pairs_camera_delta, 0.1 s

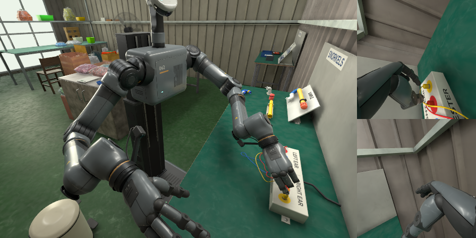R 22 180 317, 86 46 24, 16 20 -97, 96, tips 17 -13 122, 29 106 123, 6 107 125, -18 107 121. L 357 220 546, 55 82 17, 24 -35 91, 11, tips 16 -27 124, 25 -65 125, 6 -44 69, -13 -41 62. Base. Camera 559, 0 -86 -51

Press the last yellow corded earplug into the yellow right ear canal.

R: position x=+0 y=+0 z=+0 thumb thumb_x=+0 thumb_y=+0 thumb_z=+0 | L: position x=+2 y=-6 z=+4 rotation rx=+6.8 ry=-2.0 rz=+2.7 grip=+2 thumb thumb_x=+0 thumb_y=+1 thumb_z=+0 index index_x=+0 index_y=-1 index_z=+0 middle middle_x=+0 middle_y=+0 middle_z=+4 ring ring_x=+0 ring_y=+0 ring_z=+3 | base forward=+0 left=+0 turn_left=+0.0
